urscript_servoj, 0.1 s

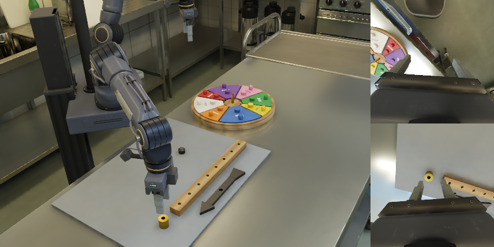R joints 84 44 18 43 -18 75 -50, 179 -790 932, 0 1 -100, 37 93 1, 46. L joints -28 19 -5 100 -18 70 30, 413 113 1078, 0 0 -100, 0 100 0, 110. Torso joints 538. Base. Camera 147 -1597 1666, 11 85 -52, 98 -17 -6
servoj([1.4718, 0.7669, 0.3082, 0.7558, -0.3179, 1.3129, -0.8761]) # right
rq_move(149) # right
servoj([-0.4891, 0.3347, -0.0943, 1.7369, -0.3087, 1.2272, 0.5254]) # left
rq_move(0) # left
set_torso([0.538])
set_base([0.000, 0.000, 0.0000])

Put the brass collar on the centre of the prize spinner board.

servoj([1.4733, 0.8219, 0.3006, 0.7075, -0.3216, 1.2988, -0.8923]) # right
set_base([0.000, 0.000, -0.0002])
